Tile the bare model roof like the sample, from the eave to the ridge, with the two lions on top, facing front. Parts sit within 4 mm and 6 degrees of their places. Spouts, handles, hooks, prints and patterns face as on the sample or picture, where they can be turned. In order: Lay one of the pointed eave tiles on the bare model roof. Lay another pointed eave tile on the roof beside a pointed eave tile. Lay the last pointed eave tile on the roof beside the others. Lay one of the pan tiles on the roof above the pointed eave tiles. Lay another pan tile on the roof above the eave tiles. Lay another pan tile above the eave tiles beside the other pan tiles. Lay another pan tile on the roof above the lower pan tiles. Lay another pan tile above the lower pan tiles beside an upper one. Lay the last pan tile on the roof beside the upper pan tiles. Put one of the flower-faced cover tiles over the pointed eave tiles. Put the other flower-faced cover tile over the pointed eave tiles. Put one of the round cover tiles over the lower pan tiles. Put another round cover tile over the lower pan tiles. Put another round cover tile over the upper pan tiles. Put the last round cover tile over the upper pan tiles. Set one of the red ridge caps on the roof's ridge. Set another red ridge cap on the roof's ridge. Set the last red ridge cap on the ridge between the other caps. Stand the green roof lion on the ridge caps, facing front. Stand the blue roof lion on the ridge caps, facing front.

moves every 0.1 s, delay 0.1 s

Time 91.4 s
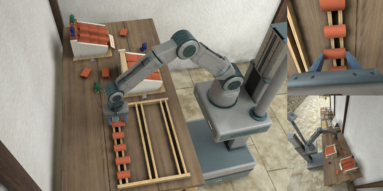C552 R472782431499600499402499483062e544685464

R506471510
R510467517
R515467527500500501500
R520469534
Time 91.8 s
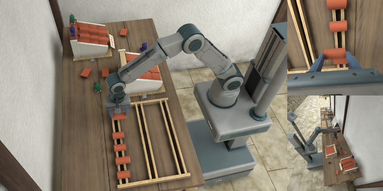C552 R474770436499600498402499482062e549679467

R523474539500500501500
R525479542
R526483543
R526485544500500501500
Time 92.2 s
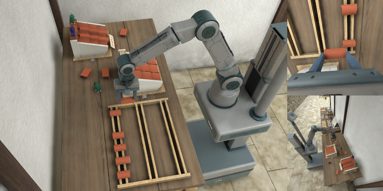C552 R486759456497600498402497482062e566667476

R526488544
R527491544500500501500
R527493544
R527495545
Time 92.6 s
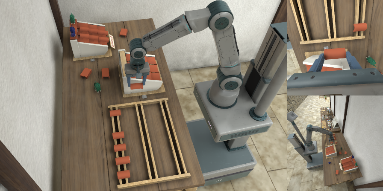C552 R495756472495600498402495482062e577662480

R527497545500500501500
R528500545
R528504544500500501500
R527508543
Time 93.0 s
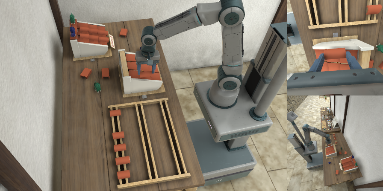C552 R507755491493600498402493482062e588659484

R524513536500501501500
R520517528
R513518518
R508517510
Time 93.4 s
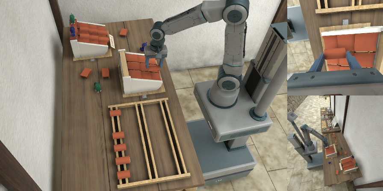C552 R516762506492600498402492483062e593658486

R504512504
R502507501
R500503500
hold
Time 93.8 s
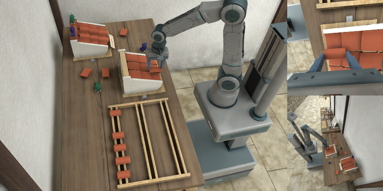C552 R518765507492600498402492483062e592658486

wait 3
R505503500500499500500
R509507501500499501500
R507511501499500506500
R501512500498500510500
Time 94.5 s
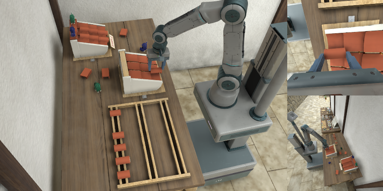C552 R519767508492600498402492482062e592658486

R499508500499500508500
R498503500500500505500
R498503499499500505500
R499505499499500506500
